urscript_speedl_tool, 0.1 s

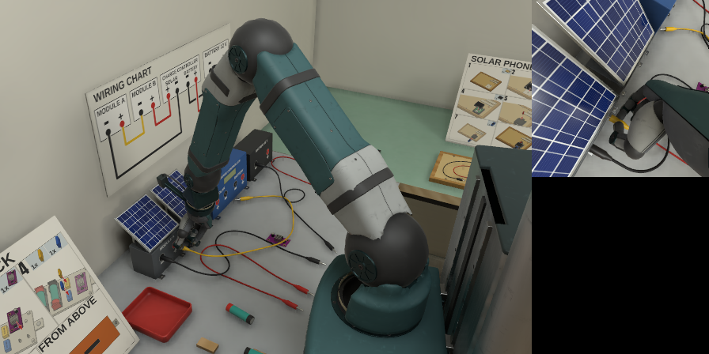R -197 775 878, -48 80 -35, 38 55 74, 0, tips 16 35 106, 19 53 109, 7 45 62. Base. Camera 811, 0 54 84, 100 0 0

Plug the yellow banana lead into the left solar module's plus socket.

speedl(in_tool([0.025, -0.005, 0.002, 0.00, 0.00, 0.00]), a=5)
rq_move(255)
set_thumb([0.000, 0.000, 0.000])
set_index([0.000, 0.000, 0.000])
set_middle([0.000, 0.000, 0.000])
set_base([0.000, 0.000, 0.00])
